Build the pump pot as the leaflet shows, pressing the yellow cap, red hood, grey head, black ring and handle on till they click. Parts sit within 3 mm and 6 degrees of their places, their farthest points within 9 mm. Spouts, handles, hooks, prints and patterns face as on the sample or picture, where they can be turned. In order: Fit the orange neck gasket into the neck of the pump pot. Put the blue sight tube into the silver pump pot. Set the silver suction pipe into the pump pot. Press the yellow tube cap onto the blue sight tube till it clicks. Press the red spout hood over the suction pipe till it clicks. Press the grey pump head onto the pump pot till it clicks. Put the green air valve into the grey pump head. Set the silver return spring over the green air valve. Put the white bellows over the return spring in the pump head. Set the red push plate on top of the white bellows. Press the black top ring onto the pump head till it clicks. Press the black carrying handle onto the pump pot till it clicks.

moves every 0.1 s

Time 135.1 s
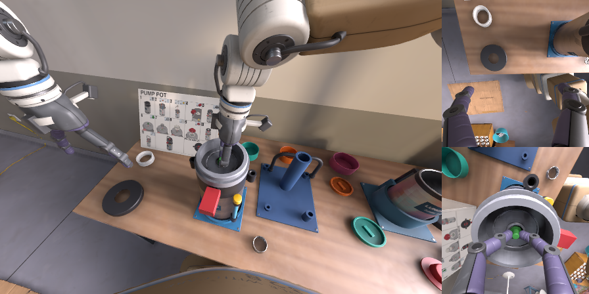C547 R498576312486599500500500400010t500487646i500514647e558495289 L425566304500600500597500477126t500582642i500419643e386488265

Rt500495500i500504500
hold
Ri500503500
Ri500503500
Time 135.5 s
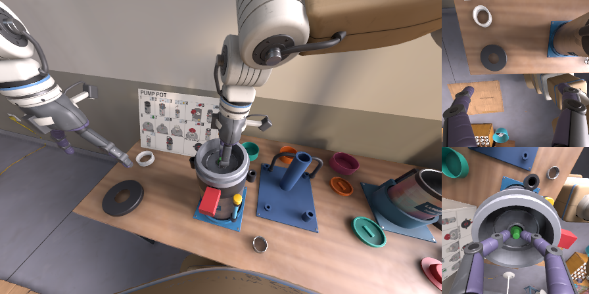C547 R498577312486599500500500400017t500482646i500516646e558495289 L425566304500600500597500477126t500582642i500419643e386488265

Ri500504500
hold
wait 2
R501487498t500493500i500510501
R503476498500499500500t500481500i500524500
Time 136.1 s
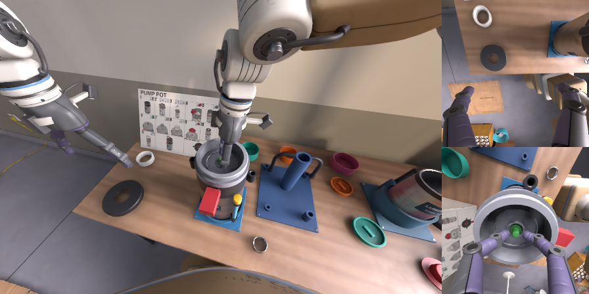C547 R498573312486599500500500400027t500479646i500523646e558495288 L425566304500600500597500477126t500582642i500419643e386488265

R514468495500497500500t500470500i500531500
R527466491500494500500t500473500i500525500
R540469487500491500500
R548478486500488500500
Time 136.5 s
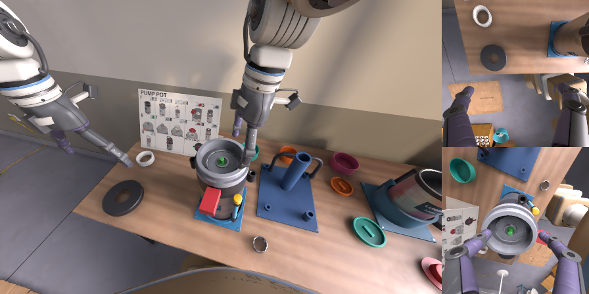C547 R510561309486599499510501400085t500449646i500550647e568487283 L425566304500600500597500477126t500582642i500419643e386488265

R553492488500486500500
R554507493499485500500e544501492
R550522499499484499500
R544531504500483499500
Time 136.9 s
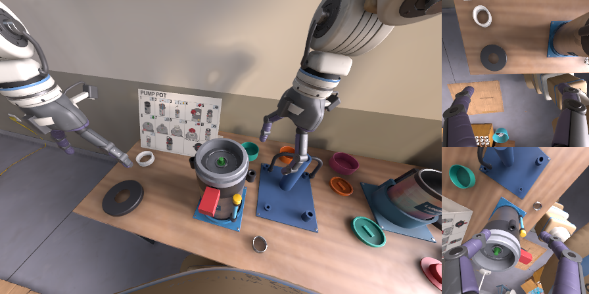C547 R530566307486599496531500405086t500448646i500551647e586487280 L425566304500600500597500477126t500582642i500419643e386488265

R540539507500482499500
R536543508500482499500
R531546505500481499500
R525548500500481500500
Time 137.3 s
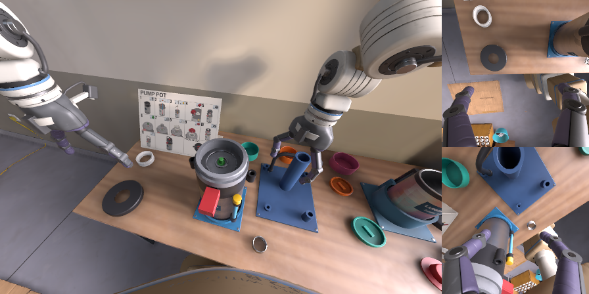C547 R544585310488599492555500417087t500448646i500551647e595496284 L425566304500600500597500477126t500582642i500419643e386488265

R515549491501481500500
R506547482501481500500e500520513
R496542473501481500500
R487539466500480500500
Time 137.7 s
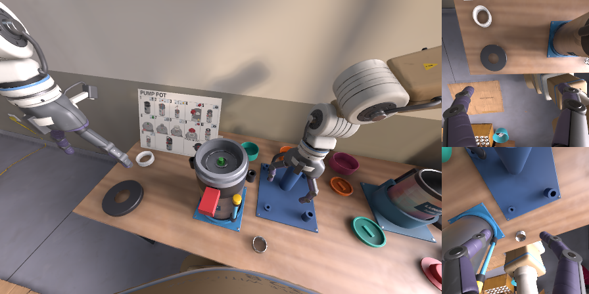C547 R545604302491599489576500435087t500448646i500551647e596505289 L425566304500600500597500477126t500582642i500419643e386488265

R480533462500481500500
R476530459500481500500
R475529459501482500500
R474529459501482500500
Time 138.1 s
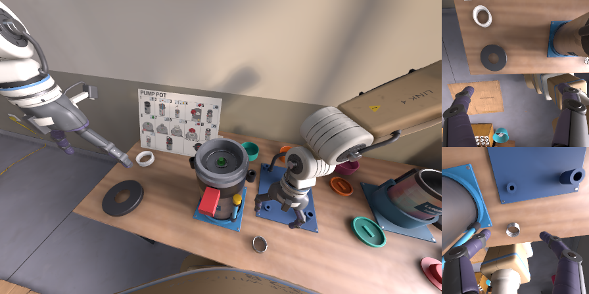C547 R536617286494599487591500458087t500448646i500551647e585513297 L425566304500600500597500477126t500582642i500419643e386488265

R478527464500485500500
R481526469500487501500e464524511
R488522480500491501500e475519507
R494517489500495500500
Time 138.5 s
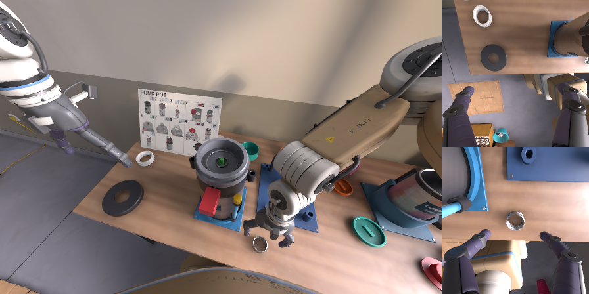C547 R529628275496599486596500473087t500448646i500551647e570522302 L425565304500600500597500477126t500582642i500419643e386488265

R499508495500498500500
R501503498
hold
hold
hold
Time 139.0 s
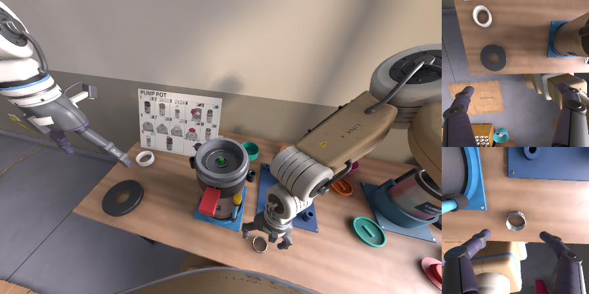C547 R529629275497599486597500474087t500448646i500551647e568524302 L425565304500600500597500477126t500582642i500419643e386488265

hold
hold
hold
R500499499
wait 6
R502506499t500515500i500488500
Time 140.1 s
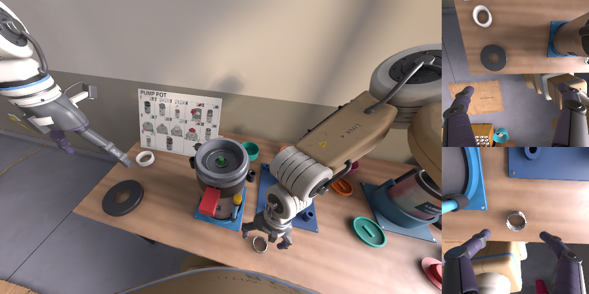C547 R529629275497599486597500474087t500448646i500551647e568524302 L425565304500600500597500477126t500582642i500419643e386488265

R502514499
R502520498i500488500
R502522499t500503500i500488500
R502518499t500510500i500488500
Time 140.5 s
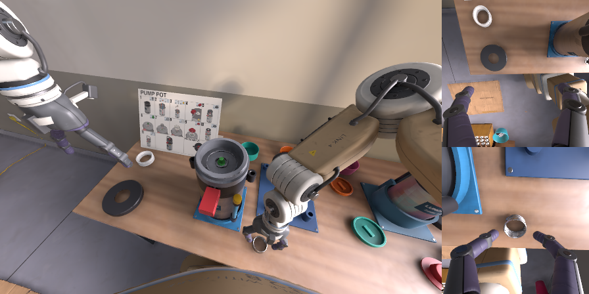C547 R529637275497599486597500474059t500462646i500538647e567531303 L425565304500600500597500477126t500582642i500419643e386488265

R501512499t500511500i500488500
Rt500504499i500496499e505509501
R500501499t500501500i500499500
Rt500503499i500495499
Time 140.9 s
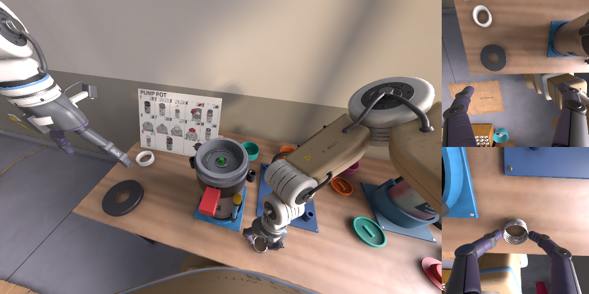C547 R529640275497599486597500474044t500469646i500530646e568536304 L425565304500600500597500477126t500582642i500419643e386488265

Rt500508499i500490498
Rt500510498i500486497
hold
Rt500509498i500486497
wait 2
R501488499
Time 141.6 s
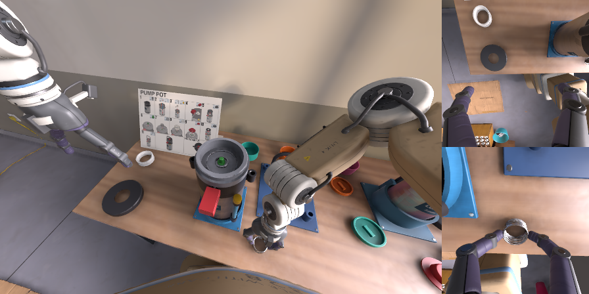C547 R529640275497599486597500474041t500471646i500528646e568536304 L425565304500600500597500477126t500582642i500419643e386488265

R502476501
R507467511
R512464522
R517463532500501500500
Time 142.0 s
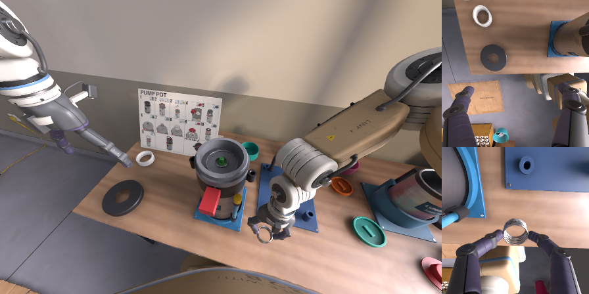C547 R532627281496599487597500474041t500471646i500528647e574525302 L425565304500600500597500477126t500582642i500419643e386488265

R520464537e531467487
R521465540500502500500e528469485
R522466542500502500500
R521467541500503500500
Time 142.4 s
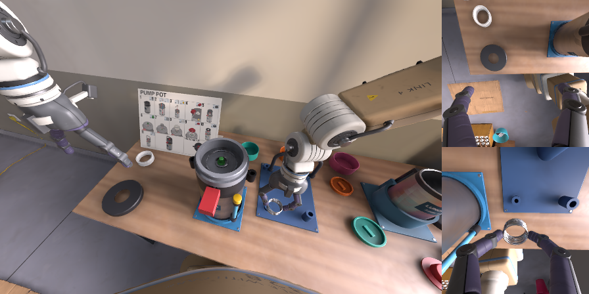C547 R541613298496599487596500471041t500471646i500528647e586512296 L425565304500600500597500477126t500582642i500419643e386488265

R521466540500504500500
R519461538500505500500
R516457533500505499500
R511451524500506499500
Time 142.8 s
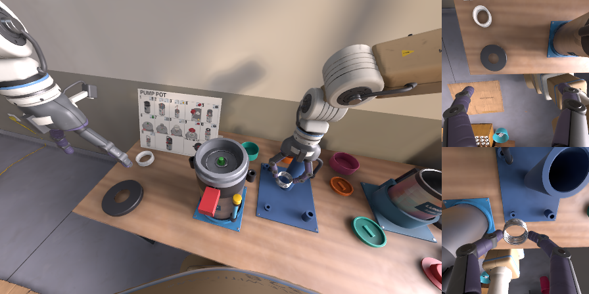C547 R547599312495599487594501466041t500471646i500528647e591504291 L425565304500600500597500477126t500582642i500419643e386488265

R504447514500507499500
R496447499500508500500
R489448486500509500500e495472481
R483453475500510499500
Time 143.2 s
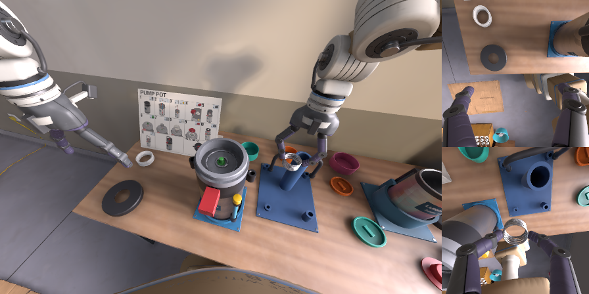C547 R545575312493599488589501454040t500471646i500528647e590493283 L425565304500600500597500477126t500582642i500419643e386488265

R478455469500511499500
R472459469499512500500
R467463473499513500500
R458471482499514500500
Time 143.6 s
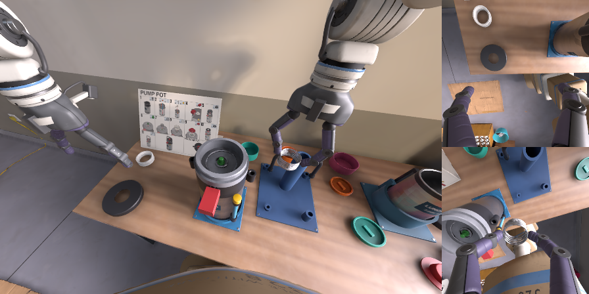C547 R533559301492599490579500439040t500471646i500528647e587485277 L425565304500600500597500477126t500582642i500419643e386488265

R451480493499515500500
R447493506499515501500
R449505517500515501500
R452513522500516501500
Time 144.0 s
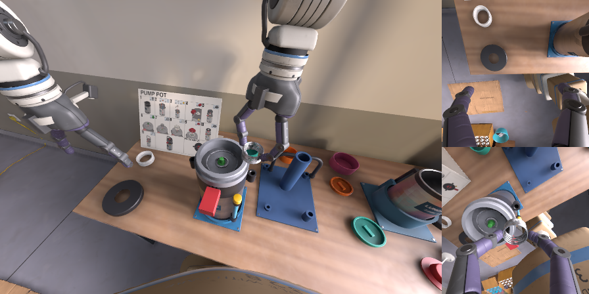C547 R512558305490599490564499423040t500471646i500528647e570484280 L425566304500600500597500477126t500582642i500419643e386488265

R456517523501515501500
R465522519501512501500
R476526513501509501500
R488525507
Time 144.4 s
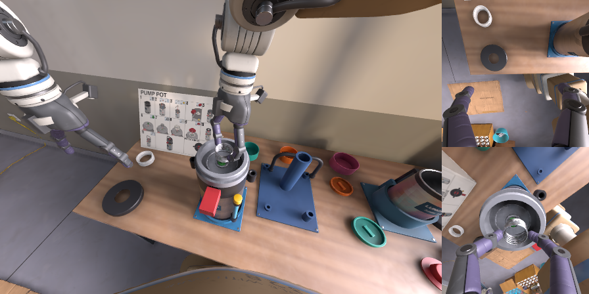C547 R498567312488599492551499414040t500471646i500528647e555492286 L425565304500600500597500477126t500582642i500419643e387488265

R498519502501502501500
R502511500
R502503499
hold
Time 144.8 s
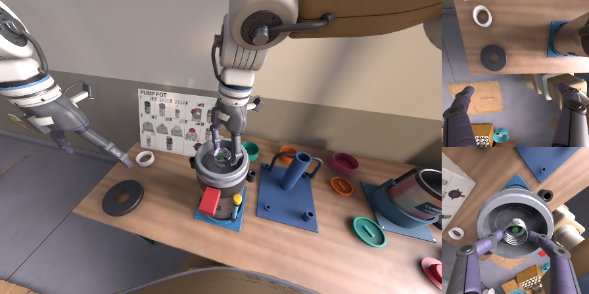C547 R498571312487599493550500413040t500471646i500528647e555495288 L425565304500600500597500477126t500582642i500419643e386488265

hold
hold
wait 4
R502499498
hold
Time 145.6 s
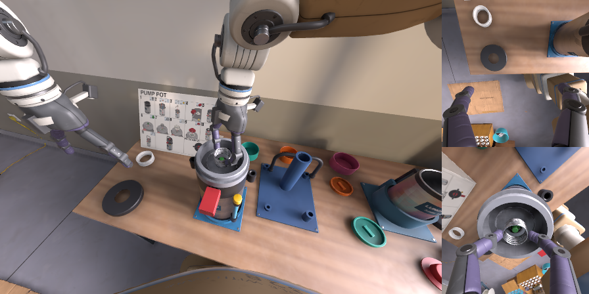C547 R498571312487599493550500414040t500471646i500528647e555495288 L425565304500600500597500477126t500582642i500419643e386488265

hold
hold
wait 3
R501500499499500498500
R500502499496500497500
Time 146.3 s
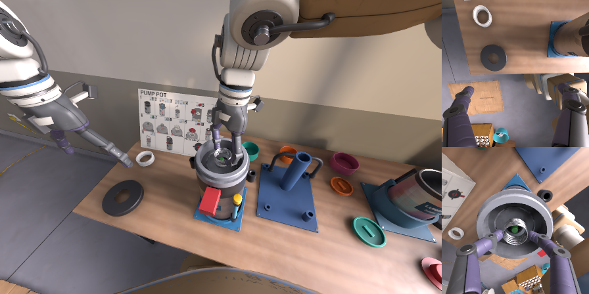C547 R498572312488599492550499414040t500471646i500528647e554495288 L425565304500600500597500477126t500582642i500419643e386488265

R499504499496500497500
R500505499
R501505498499500499500
R502504498
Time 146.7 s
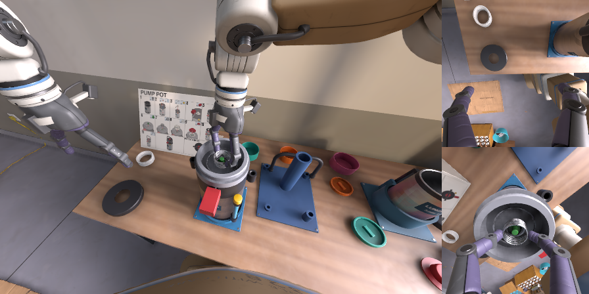C547 R498574312491599488550494414040t500471646i500528647e551496288 L425565304500600500597500477126t500582642i500419643e386488265

R501503498
hold
hold
hold
Rt500505499i500493498
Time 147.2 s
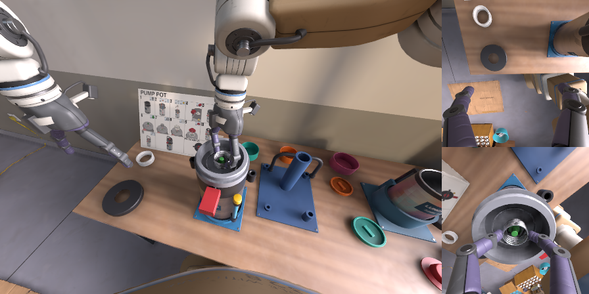C547 R498575312492599488550494414040t500471646i500528647e550497288 L425565304500600500597500477126t500582642i500419643e386488265

Rt500499500i500499500
Rt500498500i500502500
Rt500496500i500504500
Rt500494500i500506500
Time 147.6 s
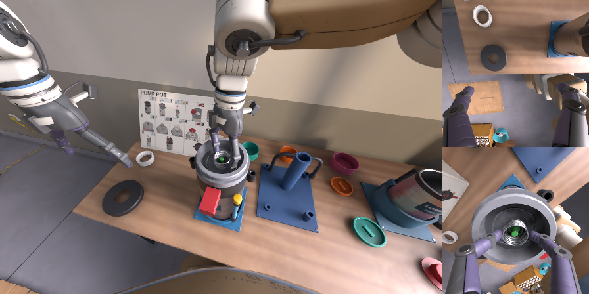C547 R498575312492599488550494414047t500468646i500532647e550497288 L425565304500600500597500477126t500582642i500419643e386488265

Rt500495500
Rt500497500i500503500
Ri500501500
hold
R502498499
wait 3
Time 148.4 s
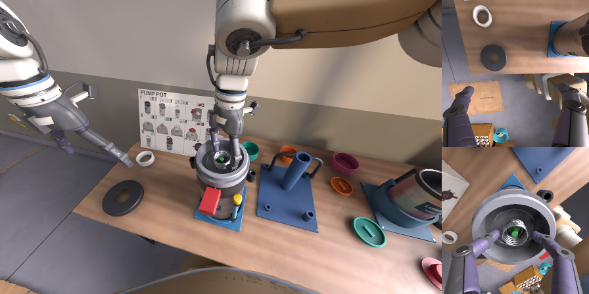C547 R498575312492599488550494414054t500464646i500535647e550497288 L425565304500600500597500477126t500582642i500419643e386488265

R501489498 L498506506501498500500t500489504i500511504
R503478498 L494515516502495500500
R512472497501500499500 L491524526504492500500
R525471496502500499500 L488530533505489500500t500496501i500506501
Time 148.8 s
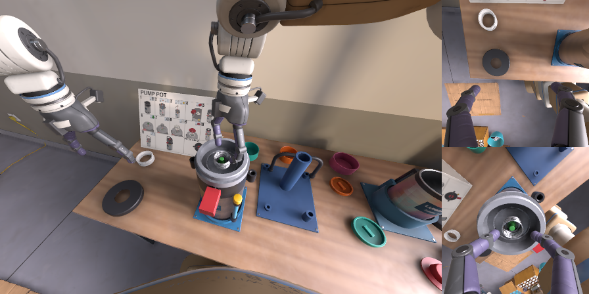C547 R501566312492599489550494414054t500464646i500535647e551493285 L422573312500600503599500485125t500571646i500429646e386492269

R539479493503500499500 L487534536506487500500t500497501
R550488492503500498500 L487536538506486500500t500500501i500514503
R554495491502500497500e545489492 L487537540507485500500t500501500i500500501
R554497490502500497500e543489487 L486537541508485500500t500499500i500498500e501530524
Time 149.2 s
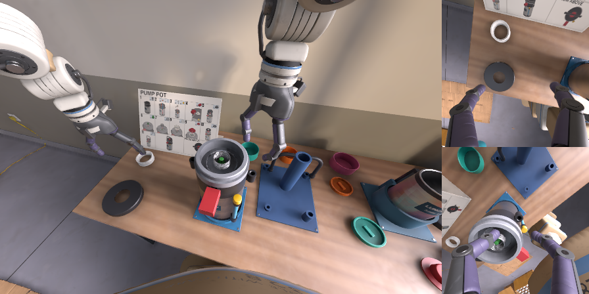C547 R520562309494600493550497413054t500464646i500535647e568487282 L416589328499599510600500505117t500570646i500436648e386501278

R554500490502500497500e542490484 L486538540508484501500e504532524
R555501490502500498500e542495484 L486539540508484501500e506536525
R555502492502500498500e541499485 L488538540508484502500e511534524
R555503493502500498500e539502485 L488538540507484502500
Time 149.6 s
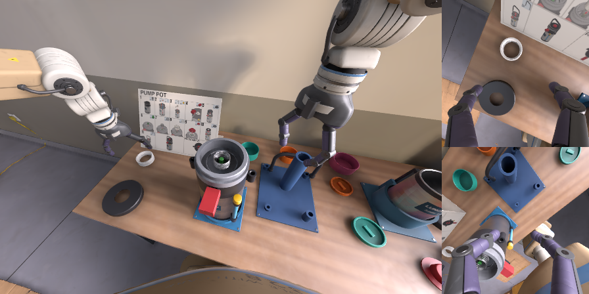C547 R543563306497600497550499413054t500464646i500535647e588484275 L410605346494598518596500527119t500568646i500432647e388514288

R553504493502500498500e536504484 L487538540507485502500
R551504492501500498500 L487538538507486503500e521538521
R547503493501500498500 L488537533506488503500e523539519
R541502494501500498500 L490534527505490502500
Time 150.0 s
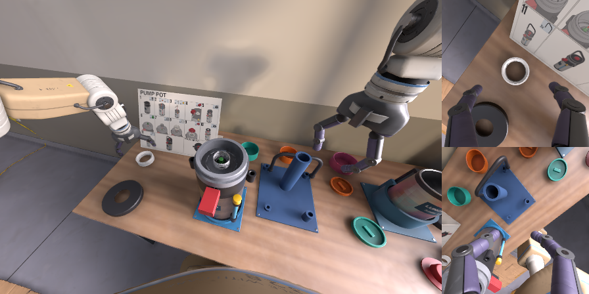C547 R563565304498600500550500413054t500464646i500535647e603486268 L404621361487596523589501545119t500568646i500432647e396528296

R530502496 L493527517504493501500
R519501497 L497519507503496501500
R509500498 L499511502
R503499498501500499500
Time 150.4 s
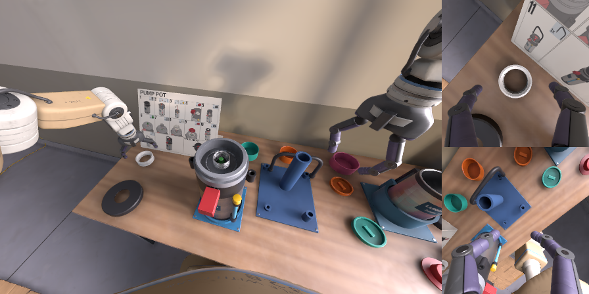C547 R570565303499600500550500413054t500464646i500535647e609488264 L402628364485596525587501550119t500568646i500432647e401536299

hold
hold
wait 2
R499499499
R498499499
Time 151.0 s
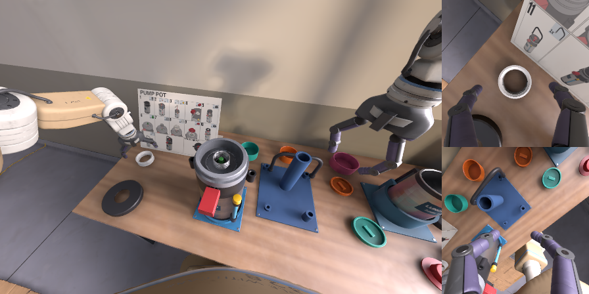C547 R570565303500600500550501413054t500464646i500535647e609488264 L402628365485596525587501550119t500568646i500432647e401536299

hold
hold
hold
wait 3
L499506499501499500500t500488500i500511500
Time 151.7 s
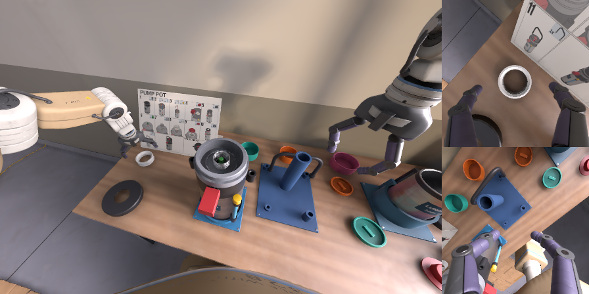C547 R569565304500600500550500413054t500464646i500535647e608488264 L402628365485596525587500550118t500568646i500433647e401536299

L497513500
L497520500t500490499i500510499
L498521500t500495499i500510499
L499518498t500496500i500511500
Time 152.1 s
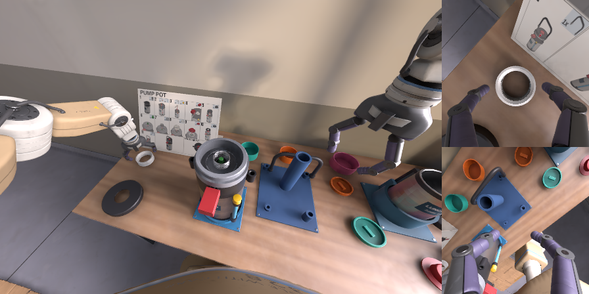C547 R569565304500600500550500413054t500464646i500535647e608488264 L401637365485595526586500550091t500555646i500447646e403542299

L500512498t500496500i500512500
L500505498t500494500i500506500
Lt500492500i500504500
Lt500501500i500502500
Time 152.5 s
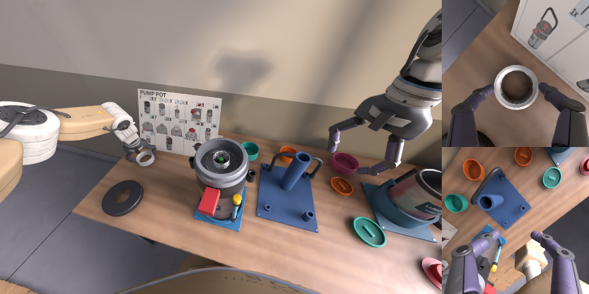C547 R569565304500600500550501413054t500464646i500535647e608488264 L401640365485595526586500550076t500548646i500455647e404544300

Lt500500501i500508500
hold
Lt500496500i500509500
Lt500494499i500508499
hold
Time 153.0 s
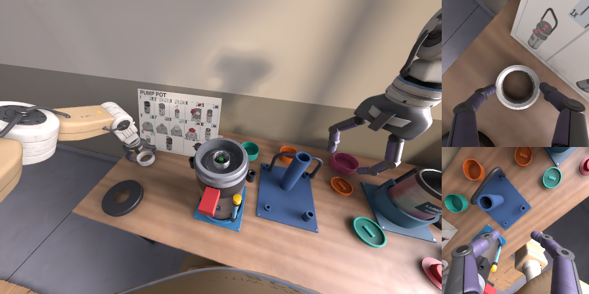C547 R569565304500600500550500413054t500464646i500535647e608488264 L401639365485595526586500550075t500550646i500459647e404544300

Lt500494500
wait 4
L499498498
hold
hold
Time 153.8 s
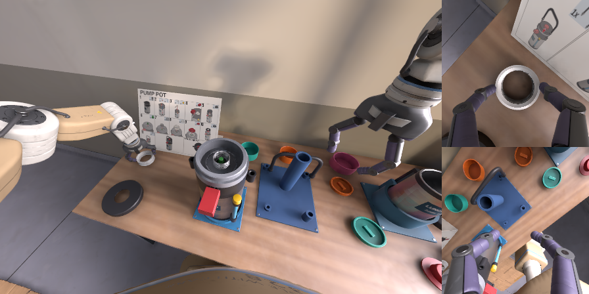C547 R569565304500600500550500413054t500464646i500535647e608488264 L401639365485595526586500550074t500550646i500459646e404544299

hold
L500487498
L502475497
L509464493500503500500
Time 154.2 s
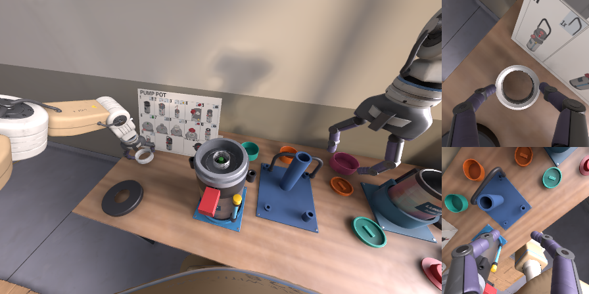C547 R569565304500600500550500413054t500464646i500535647e608488264 L402633364485595526587500550074t500550646i500459646e402541299

L517459488500506500500
L524455484500508500500
L529455481499510500500
L533456479499512500500
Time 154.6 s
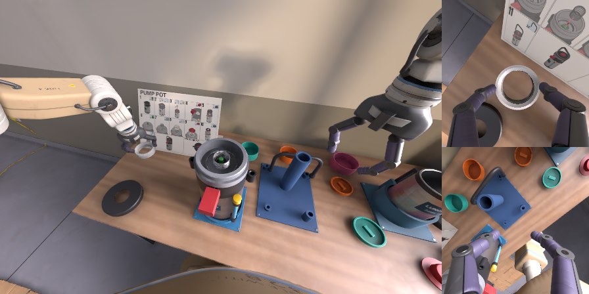C547 R569565304500600500550500413054t500464646i500535647e608488264 L412616359488595528592500539074t500550646i500459646e396528296

L534458478499514500500
L534458478499515500500
L534459478499516500500
L534459478499517500500
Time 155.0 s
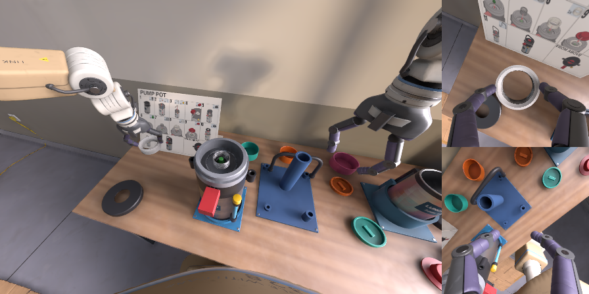C547 R569565304500600500550500413054t500464646i500535647e608488264 L426599350494595530598500518074t500550646i500459646e395516293

L535459478499518500500
L535460478499519500500
L535461478499520500500
L534463478499520499500
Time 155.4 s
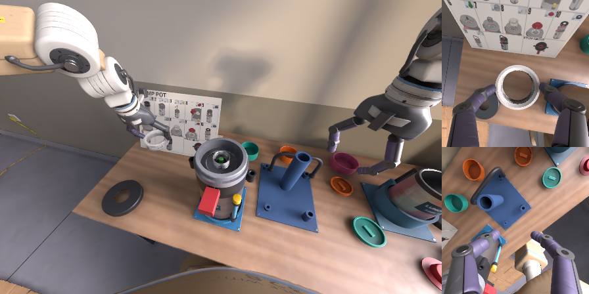C547 R569565304500600500550500413054t500464646i500535647e608488264 L440583342502595530600501491074t500550646i500459646e397506289

L534464479499520499500
L534466480499519500500
L533468480499519500500e515479493
L534470479500519500500
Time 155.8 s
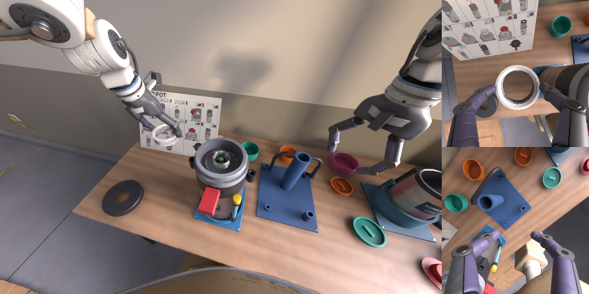C547 R569565304500600500550500413054t500464646i500535647e608488265 L455570334510595528593501464074t500550646i500459646e401498286

L534471480500519499500
L536473480500519499500
L538475479499520500500
L540481478499519500500
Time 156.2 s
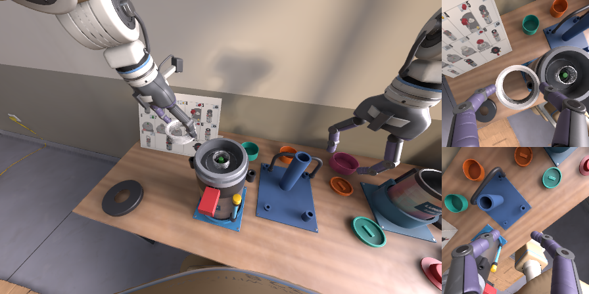C547 R569566304500600500550500413054t500464646i500535647e608488265 L470560326518595524580501439074t500550646i500459646e408491284

L543485477500519500500
L544492476500519499500
L545499475500519499500
L540510478500518499500
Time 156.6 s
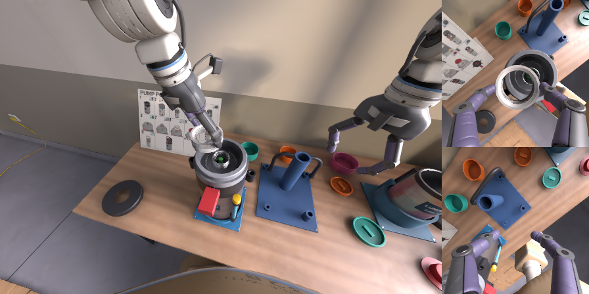C547 R569566304500600500550500413054t500464646i500535647e608488265 L489558316524595519560501420074t500550646i500459646e419489284

L531518483500514500500
L518520489500509499500
L506516494500505499500
L500509497
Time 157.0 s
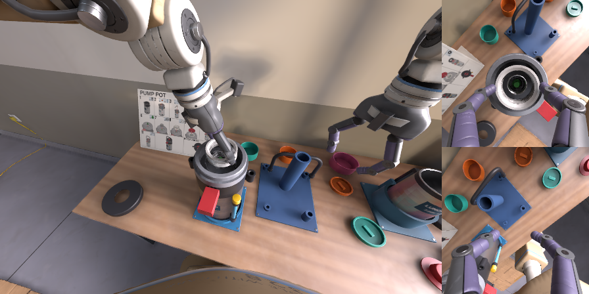C547 R569566304500600500550501413054t500464646i500535647e608488265 L496565313526595516550500414074t500550646i500459646e425492287

hold
L499499499
hold
hold
hold
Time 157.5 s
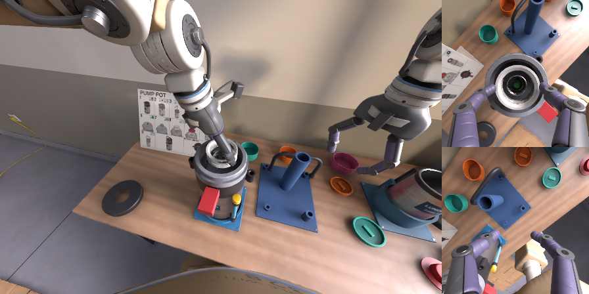C547 R569566304500600500550501413054t500464646i500535647e608488265 L496566313526595516550500414074t500550646i500459646e425492288

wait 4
L498499499
hold
hold
L498499499
hold
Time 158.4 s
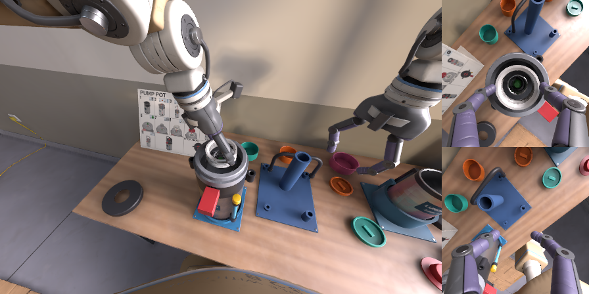C547 R569566304500600500550501413054t500464646i500535647e608488265 L496566313526595516550500414074t500550646i500459646e424492288

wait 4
L499500499
L498502499499500500500
L498504499
L498504499
